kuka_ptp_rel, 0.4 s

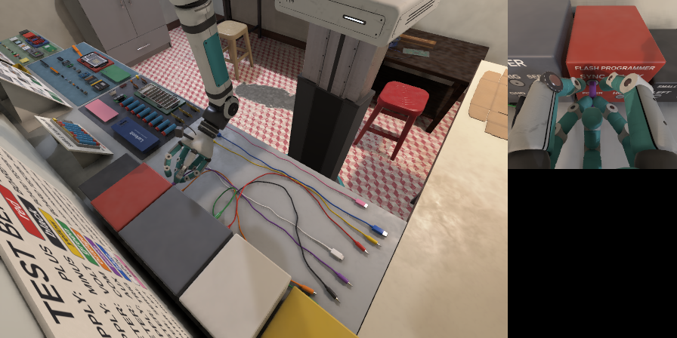R joints 14 76 110 -20 -66 141, 610 -58 101, 86 10 -50, -33 -63 -70, 23, tips 0 -29 146, 28 -9 147, 4 8 146, 12 -17 93, -8 -2 146. Torso joints 940. Base. Camera 717 393 669, -40 -44 -80, -72 70 -3

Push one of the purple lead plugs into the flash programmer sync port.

PTP_REL {A1 0.35, A2 0.41, A3 0.23, A4 -0.24, A5 -0.59, A6 -0.27}
GRIP(21.2)
SET_middle({middle_x -0.6, middle_y 2.2, middle_z 1.1})
SET_little({little_x -1.8, little_y 0.4, little_z 1.0})
